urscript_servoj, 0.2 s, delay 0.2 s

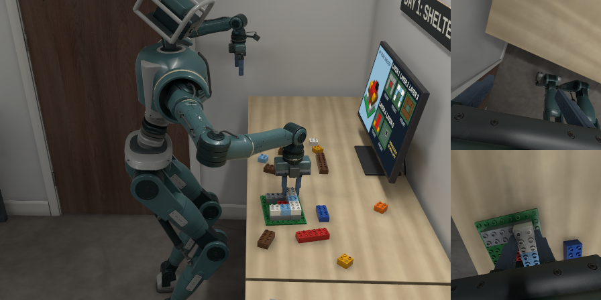R joints 60 80 -71 112 -99 82 -54, 381 -392 46, 0 -1 -100, 100 -8 1, 31. L joints 100 89 -83 120 98 -104 33, 330 399 201, 1 0 -100, 0 -100 0, 110. Torso joints 351. Base. Camera 3 -1720 934, 11 87 -47, 99 -13 -1
servoj([1.0559, 1.3895, -1.2423, 1.9469, -1.7258, 1.4377, -0.9403]) # right
rq_move(184) # right
servoj([1.7413, 1.5490, -1.4519, 2.1023, 1.7185, -1.8135, 0.5708]) # left
rq_move(0) # left
set_torso([0.351])
set_base([0.000, 0.000, 0.0000])

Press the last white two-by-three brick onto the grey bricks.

servoj([1.0569, 1.3903, -1.2402, 1.9559, -1.7272, 1.4413, -0.9322]) # right
rq_move(161) # right
servoj([1.7434, 1.5474, -1.4498, 2.1007, 1.7204, -1.8171, 0.5714]) # left
set_base([0.000, 0.000, 0.0001])
